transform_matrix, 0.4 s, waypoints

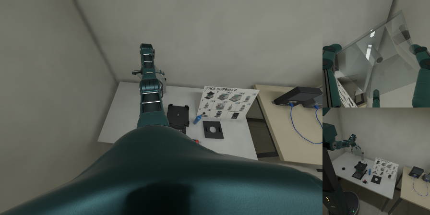R 693 -24 317, 39 -20 -90, 76 -48 44, 148, tips 0 -93 146, 78 45 147, -81 47 145. Base. Camera 95 -9 930, 47 -7 -88, -15 -99 0
matrix: 0.517 0.763 0.388 0.693 0.855 -0.478 -0.200 -0.024 0.033 0.435 -0.900 0.317; gripper: 0.148; thumb: 0.000 -0.093 0.146; index: 0.078 0.045 0.147; middle: -0.081 0.047 0.145
base: 0.000 0.000 0.000

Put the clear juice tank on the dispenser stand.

matrix: 0.095 0.881 0.463 0.702 0.982 -0.006 -0.190 -0.088 -0.165 0.472 -0.866 0.330; thumb: -0.001 -0.062 0.154; index: 0.040 0.022 0.155; middle: -0.039 0.017 0.155
